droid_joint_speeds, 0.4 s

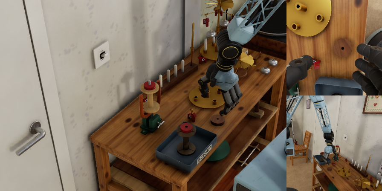R joints 62 32 46 135 -70 24 -139, 524 -182 109, 18 -7 -98, -98 -4 -18, 81, tips 0 -53 176, 30 50 178, 0 51 178, -30 50 178. Torso joints 518. Camera -301 1046 1223, 57 -57 -59, -73 -68 -4

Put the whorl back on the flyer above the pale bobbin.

[-0.11, 0.04, -0.17, 0.03, -0.31, -0.08, 0.26, 0.47, 0.000, 0.000, 0.000, 0.000, 0.000, 0.000, 0.000, 0.000, 0.000, 0.000, 0.000, 0.000, 0.000]
